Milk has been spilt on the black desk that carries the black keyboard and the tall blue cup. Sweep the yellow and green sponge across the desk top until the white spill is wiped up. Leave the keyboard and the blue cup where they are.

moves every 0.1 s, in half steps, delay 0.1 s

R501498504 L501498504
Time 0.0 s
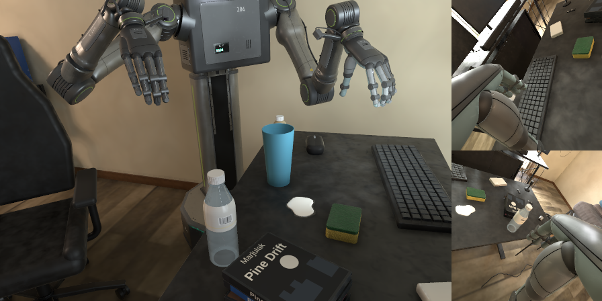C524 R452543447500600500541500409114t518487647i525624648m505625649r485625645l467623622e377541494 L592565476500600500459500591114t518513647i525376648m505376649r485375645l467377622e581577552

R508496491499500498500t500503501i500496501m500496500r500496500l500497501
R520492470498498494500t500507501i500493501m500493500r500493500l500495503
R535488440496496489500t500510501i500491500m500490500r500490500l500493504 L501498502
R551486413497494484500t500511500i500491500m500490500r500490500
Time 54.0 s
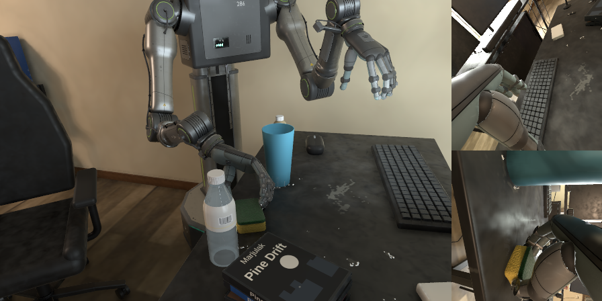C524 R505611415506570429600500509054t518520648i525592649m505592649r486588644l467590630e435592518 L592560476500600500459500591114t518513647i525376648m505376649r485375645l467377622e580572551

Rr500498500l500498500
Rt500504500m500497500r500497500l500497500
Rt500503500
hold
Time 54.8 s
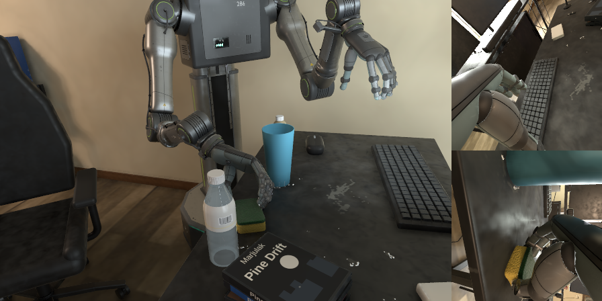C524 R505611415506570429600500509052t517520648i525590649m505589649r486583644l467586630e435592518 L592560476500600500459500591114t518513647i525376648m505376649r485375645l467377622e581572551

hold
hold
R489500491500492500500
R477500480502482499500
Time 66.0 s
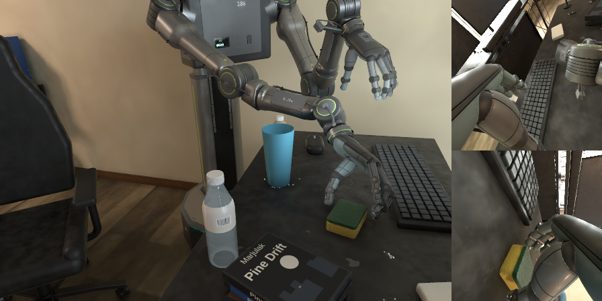C524 R566608405458570442581500441088t518503648i525608649m505608649r485609644l467611628e505552508 L593560476500600500459500591114t518513647i525376648m505376649r485375645l467377622e580572551

R486402509507502496500
R478394511513506489500
R472394516518506485500
R470398518520508485500
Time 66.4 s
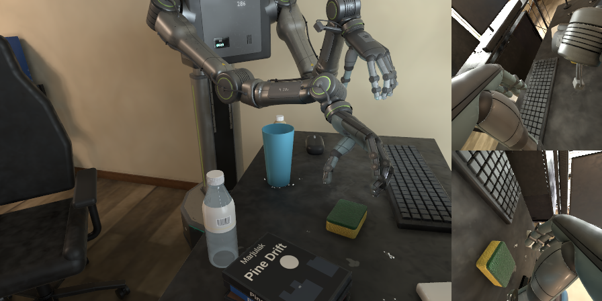C524 R564595406459572445580500441088t518503648i525608649m505608649r485609644l467611628e502557509 L593560476500600500459500591114t518513647i525376648m505376649r485375645l467377622e580572551

R472414518519506487500
R477434514516506491500
R486460509
R493478504505502496500
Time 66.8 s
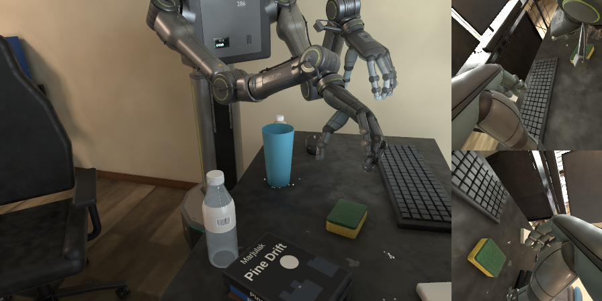C524 R560580410464581455578500438088t518503648i525608649m505608649r485609644l467611628e499557506 L593560476500600500459500591114t518513647i525376648m505376649r485375645l467377622e581572551

hold
R496496501
hold
hold
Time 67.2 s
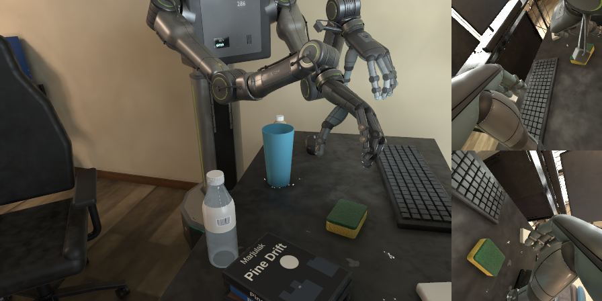C524 R560578410464582456578500437088t518503648i525608649m505608649r485609644l467611628e499556505 L593560476500600500459500591114t518513647i525376648m505376649r485375645l467377622e580572551

hold
hold
R500500500
hold
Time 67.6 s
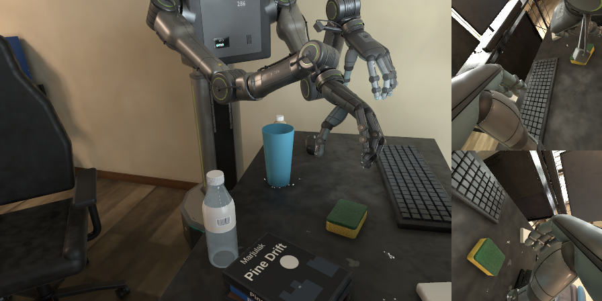C524 R559579410464582456578500437088t518503648i525608649m505608649r485609644l467611628e499556505 L593560476500600500459500591114t518513647i525376648m505376649r485375645l467377622e580572551

hold
hold
hold
hold
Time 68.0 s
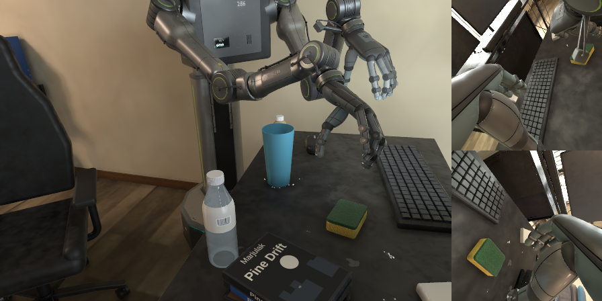C524 R560579410464582456578500437088t518503648i525608649m505608649r485609644l467611628e499556505 L593560476500600500459500591114t518513647i525376648m505376649r485375645l467377622e580572551

hold
hold
hold
hold
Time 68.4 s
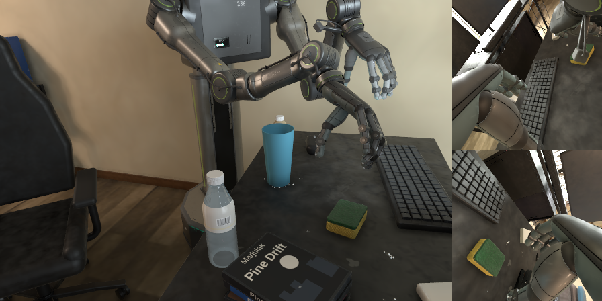C524 R560579410464582456578500437088t518503648i525608649m505608649r485609644l467611628e499556505 L593560476500600500459500591114t518513647i525376648m505376649r485375645l467377622e580572551

hold
hold
hold
hold
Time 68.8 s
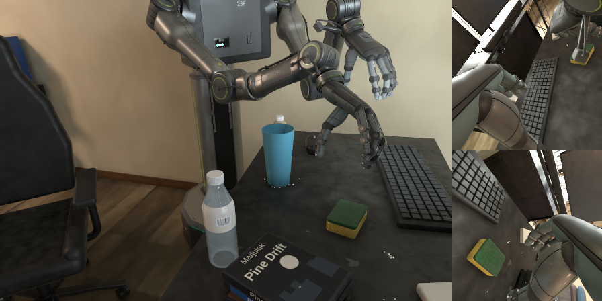C524 R560579410464582456578500437088t518503648i525608649m505608649r485609644l467611628e499556505 L593560476500600500459500591114t518513647i525376648m505376649r485375645l467377622e580572551

hold
hold
hold
hold
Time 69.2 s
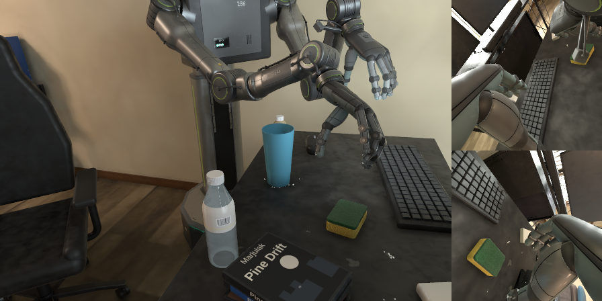C524 R560579410464582456578500437088t518503648i525608649m505608649r485609644l467611628e499556505 L593560476500600500459500591114t518513647i525376648m505376649r485375645l467377622e580572551

done
